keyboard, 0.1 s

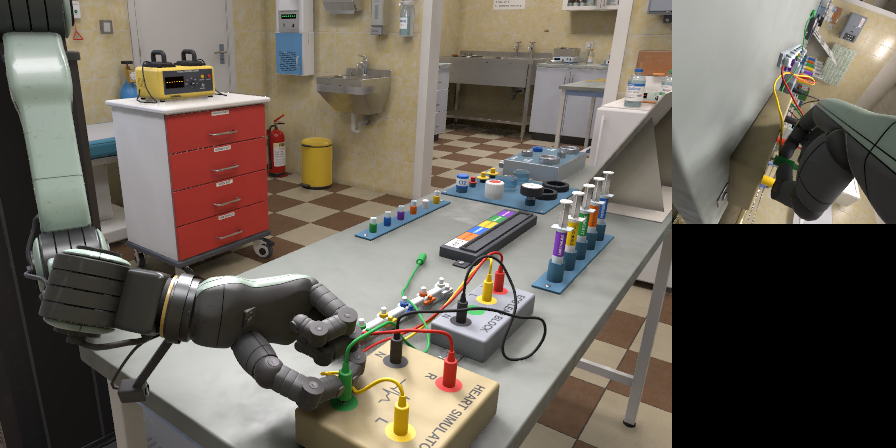R 18 314 437, 77 32 -55, 59 -5 80, 0, tips 21 41 128, 25 68 130, 8 52 83, -13 49 74. Base. Camera 375, 0 33 94, 100 -1 0

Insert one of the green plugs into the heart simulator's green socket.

> r1 s1 i2 e1 z7 index -1 1 0 middle 0 1 1 ring 0 -1 2
